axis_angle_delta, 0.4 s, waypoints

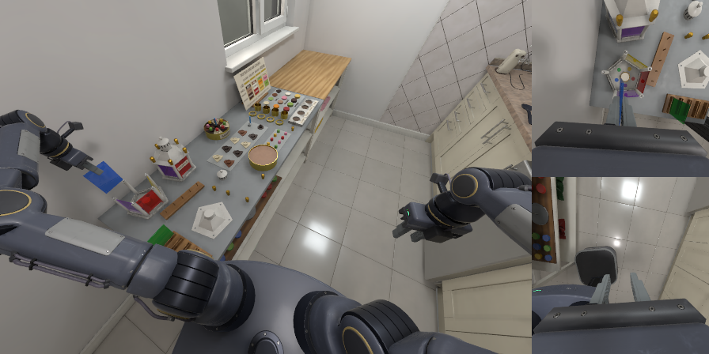R 301 -308 314, 0 0 -100, 0 -100 0, 35. L 305 726 284, 17 -3 -98, -17 -99 0, 3. Base. Head 14 52. Camera 44 19 787, 60 15 -79, 24 -97 0

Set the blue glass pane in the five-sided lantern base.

right position: 0.1 -0.1 0.1; rotation: 0.08 0.50 -0.86 0.1
left position: 1.2 4.4 -3.2; rotation: 0.02 0.01 1.00 26.8; gripper: 0.0
base: 0.0 0.0 0.0
